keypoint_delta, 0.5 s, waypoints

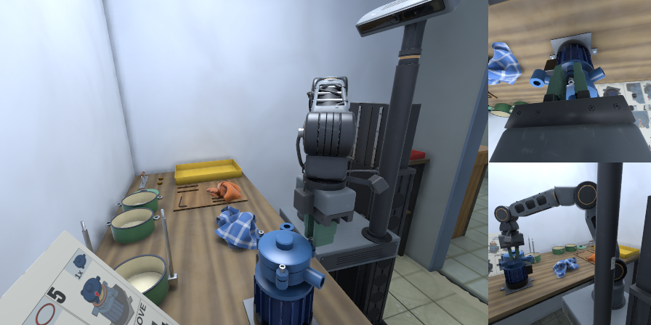R 133 252 348, 0 100 0, 29 0 -96, 16. Base. Camera 445, -1 30 95, 100 2 0

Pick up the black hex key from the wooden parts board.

R473478537487500514482500484 B500500500
